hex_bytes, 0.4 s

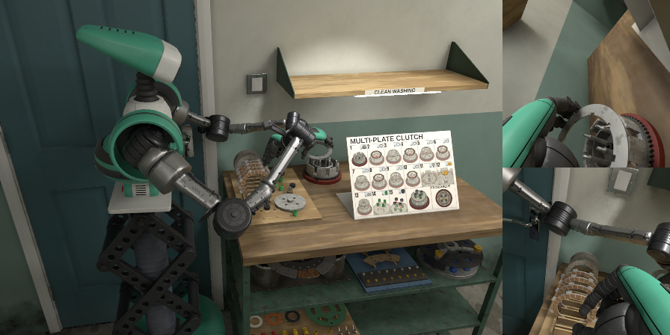R 47 562 1190, -44 89 16, -1 -18 98, 3, tips 15 34 124, 16 59 125, 6 44 75, -10 40 66, -22 39 59. L 272 658 1473, 8 93 36, -91 22 -35, 96, tips 15 19 119, 21 -113 120, 5 -109 124, -12 -106 122, -28 -104 102. Base. Camera 801, 0 44 90, 100 0 0

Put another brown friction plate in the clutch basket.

800800800800800800F928008008008008008008008008008008008008008008008017FB7FF800800800000800800800800800800800800800800800800800800800800800800
